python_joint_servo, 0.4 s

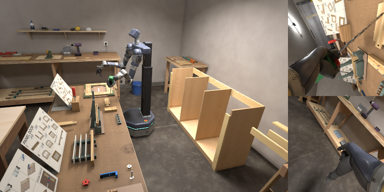R joints 54 36 -67 87 -4 -84 73, 540 -364 40, 10 -2 -100, 53 -84 7, 72, tips 15 -12 123, 15 105 124, 6 43 74, -10 40 66, -21 39 60. L joints 21 24 35 106 19 -60 -104, 460 587 223, 31 86 -40, -95 32 -4, 0, tips 18 -37 119, 21 -50 122, 5 -43 120, -12 -46 120, -29 -56 110. Torso joints 571. Base. Camera 602 2332 924, -26 -87 -42, -96 27 3
right.servo_j([0.942, 0.636, -1.168, 1.517, -0.073, -1.471, 1.266])
right.gripper.move(0.072)
right.move_thumb(0.015, -0.012, 0.123)
right.move_index(0.015, 0.105, 0.124)
right.move_middle(0.006, 0.043, 0.074)
right.move_ring(-0.010, 0.040, 0.066)
right.move_little(-0.021, 0.039, 0.060)
left.servo_j([0.365, 0.421, 0.609, 1.842, 0.335, -1.045, -1.807])
left.gripper.move(0.000)
left.move_thumb(0.018, -0.037, 0.119)
left.move_index(0.021, -0.050, 0.122)
left.move_middle(0.005, -0.043, 0.120)
left.move_ring(-0.012, -0.046, 0.120)
left.move_little(-0.029, -0.056, 0.110)
torso.move(0.571)
base.move(0.000, 0.000, 0.000)

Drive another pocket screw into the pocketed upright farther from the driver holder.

right.move_thumb(0.015, -0.013, 0.123)
right.move_index(0.015, 0.105, 0.123)
right.move_little(-0.020, 0.038, 0.059)
left.servo_j([0.538, 0.545, 0.562, 1.633, 0.480, -0.891, -2.181])
left.move_thumb(0.018, -0.061, 0.109)
left.move_index(0.019, -0.034, 0.115)
left.move_middle(0.005, -0.043, 0.119)
left.move_ring(-0.012, -0.045, 0.120)
left.move_little(-0.028, -0.052, 0.109)
